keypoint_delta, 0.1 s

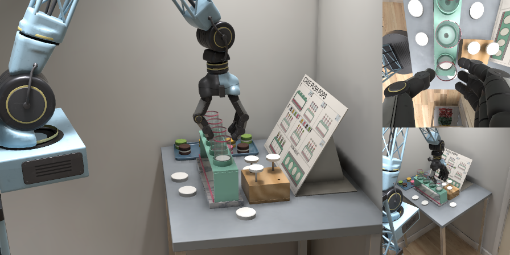R 64 543 1519, 4 100 2, 99 -4 10, 47, tips 0 -36 176, 30 32 178, 0 35 178, -30 32 178. Base. Camera 761, -1 33 94, 100 4 0

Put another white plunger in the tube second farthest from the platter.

R500493500494500500506500501t500496500i500505500m500502500r500505500 B500500500
